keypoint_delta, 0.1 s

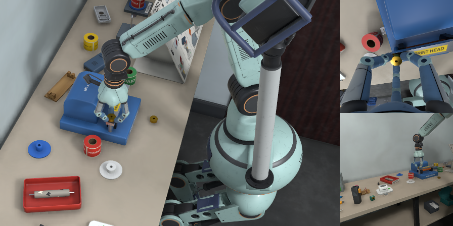R -19 1245 1119, 0 100 0, 83 0 56, 21, tips 0 -18 146, 16 9 147, -17 9 147. Camera 1354, 10 73 68, 99 -13 0

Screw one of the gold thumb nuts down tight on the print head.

R501500500510500512490500488t500510495i487493493m513493493
